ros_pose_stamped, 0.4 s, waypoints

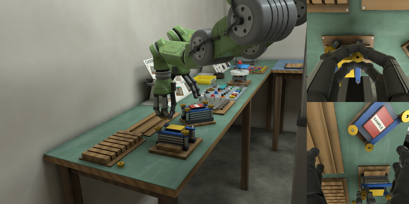R 416 -198 150, 0 0 -100, -100 0 0, 126, tips 18 -80 143, 18 80 143, -18 80 143, -18 -80 143. L 398 -20 112, 0 0 -100, -2 -100 0, 0, tips 18 5 146, 18 -5 146, -18 -5 146, -18 5 146. Base. Camera -89 858 464, 50 -82 -28, -86 -50 -7
right_pose: {position: {x: 0.4161, y: -0.1976, z: 0.1503}, orientation: {x: 0.708, y: -0.706, z: -0.001, w: 0.002}}
right_gripper: {position: 0.1261}
right_thumb: {thumb_x: 0.0185, thumb_y: -0.0799, thumb_z: 0.1434}
right_index: {index_x: 0.0184, index_y: 0.0799, index_z: 0.1434}
right_middle: {middle_x: -0.0184, middle_y: 0.0801, middle_z: 0.1431}
right_ring: {ring_x: -0.0184, ring_y: -0.0800, ring_z: 0.1433}
left_pose: {position: {x: 0.3981, y: -0.0205, z: 0.1121}, orientation: {x: -1.000, y: 0.012, z: 0.002, w: 0.001}}
left_gripper: {position: 0.0000}
left_thumb: {thumb_x: 0.0183, thumb_y: 0.0047, thumb_z: 0.1456}
left_index: {index_x: 0.0184, index_y: -0.0051, index_z: 0.1457}
left_middle: {middle_x: -0.0184, middle_y: -0.0052, middle_z: 0.1459}
left_ring: {ring_x: -0.0184, ring_y: 0.0046, ring_z: 0.1458}
base: {forward: 0.0000, left: 0.0000, turn_left: 0.000}

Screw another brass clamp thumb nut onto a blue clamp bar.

right_pose: {position: {x: 0.4163, y: -0.1977, z: 0.1501}, orientation: {x: 0.708, y: -0.706, z: -0.001, w: 0.002}}
right_thumb: {thumb_x: 0.0185, thumb_y: -0.0798, thumb_z: 0.1435}
right_index: {index_x: 0.0184, index_y: 0.0799, index_z: 0.1436}
right_middle: {middle_x: -0.0184, middle_y: 0.0794, middle_z: 0.1435}
right_ring: {ring_x: -0.0184, ring_y: -0.0795, ring_z: 0.1439}
left_pose: {position: {x: 0.3988, y: -0.0203, z: 0.0994}, orientation: {x: -1.000, y: 0.013, z: 0.002, w: 0.000}}
left_thumb: {thumb_x: 0.0182, thumb_y: -0.0154, thumb_z: 0.1340}
left_index: {index_x: 0.0184, index_y: 0.0240, index_z: 0.1273}
left_middle: {middle_x: -0.0184, middle_y: 0.0245, middle_z: 0.1266}
left_ring: {ring_x: -0.0184, ring_y: -0.0249, ring_z: 0.1265}
base: {forward: -0.0001, left: 0.0001, turn_left: 0.000}
